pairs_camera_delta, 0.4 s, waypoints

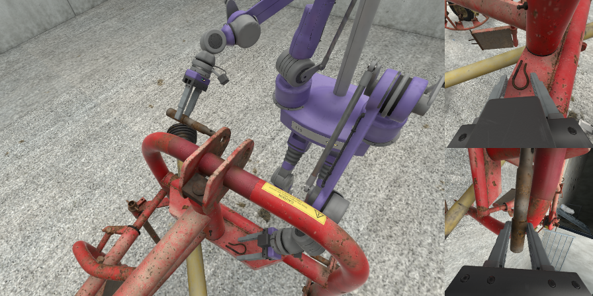R -124 -98 785, -40 90 17, -45 -3 -89, 29. L 60 319 801, -69 37 62, 11 -79 60, 45. Camera 1622, -8 -61 -79

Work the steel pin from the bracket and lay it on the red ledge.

R: position x=+48 y=-10 z=+51 rotation rx=-0.4 ry=+0.1 rz=+0.0 grip=-29 | L: position x=+44 y=-36 z=-9 rotation rx=-0.2 ry=-6.4 rz=-2.3 grip=+6
